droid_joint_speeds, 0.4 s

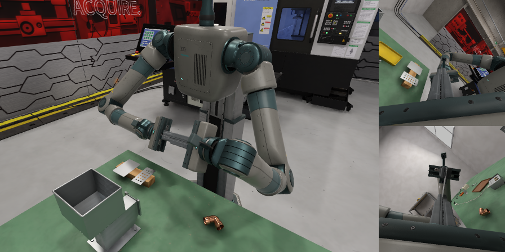R joints 41 25 -86 119 -114 -9 34, 379 194 203, 7 97 24, 54 17 -82, 0. L joints 13 29 10 121 -67 94 12, 439 183 241, -4 -97 -22, -55 -17 82, 0. Torso joints 770. Camera 810 624 593, -64 -60 -48, -69 72 1

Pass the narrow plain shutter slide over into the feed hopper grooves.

[0.00, 0.00, 0.01, 0.00, 0.00, 0.01, 0.00, 0.70, 0.00, 0.00, 0.00, 0.00, 0.00, 0.00, 0.00, 1.00, 0.000]
